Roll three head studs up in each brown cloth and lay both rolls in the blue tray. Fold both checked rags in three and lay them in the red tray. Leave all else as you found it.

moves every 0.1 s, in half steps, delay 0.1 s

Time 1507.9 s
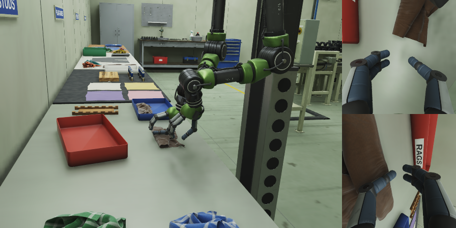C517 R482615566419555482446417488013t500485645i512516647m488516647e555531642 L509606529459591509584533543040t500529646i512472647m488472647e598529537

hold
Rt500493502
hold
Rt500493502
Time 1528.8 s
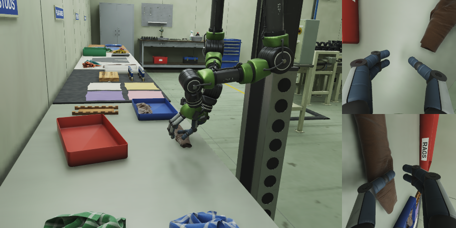C517 R511615573418555482447416488016t500483646i512516647m488516647e555530657 L509606529459591509584533543040t500529646i512472647m488472647e598529537

R515504507
R515504505t500491501
R517504506
R515502505
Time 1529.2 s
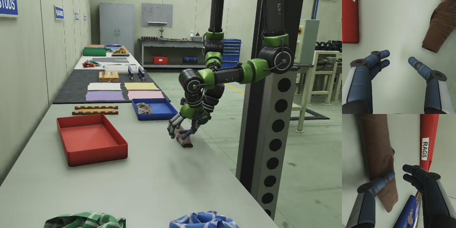C517 R513615573418555482447416488016t500482645i512516647m488516647e555530657 L509606529459591509584533543040t500529646i512472647m488472647e598529537

R515504505t500492502
R515504505
R515504505
R515504507
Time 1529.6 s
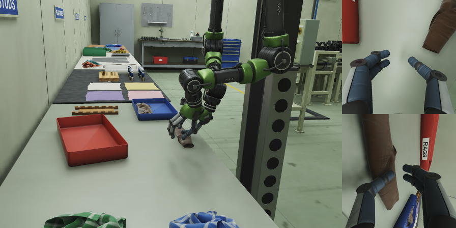C517 R515615574418555482447416488016t500482645i512516647m488516647e554529658 L509606529459591509584533543040t500529646i512472647m488472647e598529537

R517504506t500492503
R517504506
R517502506t500492503
R515502505
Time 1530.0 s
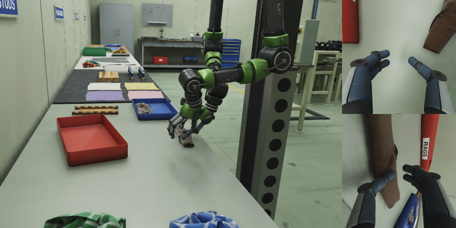C517 R517615574418554482447416488016t500483645i512516647m488516647e553529658 L509606529459591509584533543040t500529646i512472647m488472647e598529537

hold
R507504504
Rt500491502
hold
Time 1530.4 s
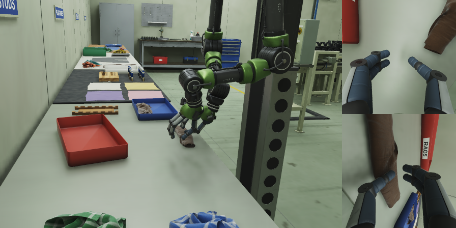C517 R518615575418554482447416488016t500483646i512516647m488516647e553529659 L509606529459591509584533543040t500529646i512472647m488472647e598529537

hold
hold
hold
Rt500490502
